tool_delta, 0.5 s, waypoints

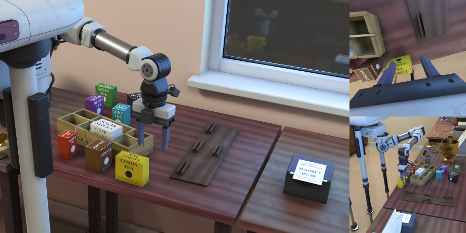R -29 638 1223, 0 100 -1, 89 -1 -46, 65. Base. Camera 750, 2 41 91, 100 -5 0

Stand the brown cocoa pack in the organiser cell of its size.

R500500500 B489543500
